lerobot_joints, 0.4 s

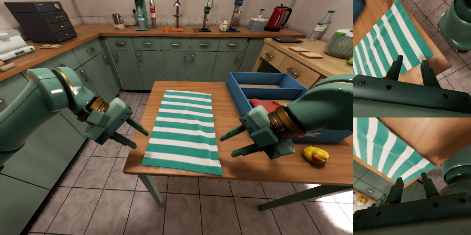R joints 89 64 -62 137 -105 84 90, 416 -140 100, 8 55 -83, -66 -60 -45, 42. L joints 69 52 -39 132 128 -104 -40, 427 130 99, 2 -57 -82, -59 66 -47, 42. Torso joints 166. Base. Head 3 46. Camera 230 4 398, 70 4 -72, 5 -100 0
{"right_j1.pos": 89.4, "right_j2.pos": 63.8, "right_j3.pos": -62.3, "right_j4.pos": 137.1, "right_j5.pos": -105.2, "right_j6.pos": 83.7, "right_j7.pos": 90.1, "right_grip.pos": 38, "left_j1.pos": 69.2, "left_j2.pos": 51.5, "left_j3.pos": -38.7, "left_j4.pos": 132.3, "left_j5.pos": 128.3, "left_j6.pos": -103.7, "left_j7.pos": -39.6, "left_grip.pos": 38, "t1.pos": 165.9, "forward.pos": 0.0, "left.pos": 0.0, "turn_left.pos": 0.0, "pan.pos": 3.0, "tilt.pos": 45.7}

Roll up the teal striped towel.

{"right_j1.pos": 86.0, "right_j2.pos": 66.0, "right_j3.pos": -61.1, "right_j4.pos": 137.4, "right_j5.pos": -101.2, "right_j6.pos": 77.2, "right_j7.pos": 73.4, "right_grip.pos": 38, "left_j1.pos": 62.5, "left_j2.pos": 49.5, "left_j3.pos": -32.3, "left_j4.pos": 131.5, "left_j5.pos": 129.6, "left_j6.pos": -104.3, "left_j7.pos": -57.8, "left_grip.pos": 38, "t1.pos": 165.6, "forward.pos": -0.2, "left.pos": 0.1, "turn_left.pos": 0.0, "pan.pos": 3.0, "tilt.pos": 45.7}
